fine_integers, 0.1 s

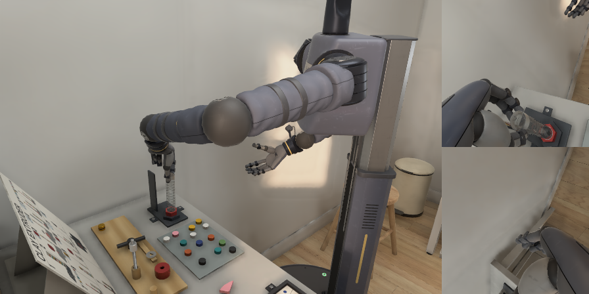R 272 -201 96, 94 32 11, 20 -25 -95, 96, tips 15 -12 123, 21 106 124, 4 106 125, -13 107 122, -28 104 102. L 531 116 158, 0 1 -100, -11 99 1, 20, tips 15 -29 124, 23 -66 126, 6 -62 125, -10 -42 56, -22 -42 51. Base. Camera 279 1027 638, 9 -92 -38, -100 -10 0
27202,-20111,9555,-14124,7214,-12442,9600,1498,-1204,12306,2110,10565,12424,397,10633,12532,-1253,10669,12162,-2814,10437,10222,53123,11614,15765,-1753,31354,151,1955,1522,-2932,12403,2345,-6605,12555,592,-6169,12466,-1004,-4160,5646,-2171,-4158,5122,0,0,0

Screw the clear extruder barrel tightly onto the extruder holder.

27213,-20133,9551,-14122,7213,-12442,9600,1492,-1200,12307,2113,10562,12425,393,10631,12533,-1256,10666,12164,-2816,10434,10224,53030,11535,15766,4610,31121,76,460,1647,-4245,12018,2264,-5754,12325,588,-5761,12326,-1039,-4145,5661,-2137,-4156,5114,-29,0,-4
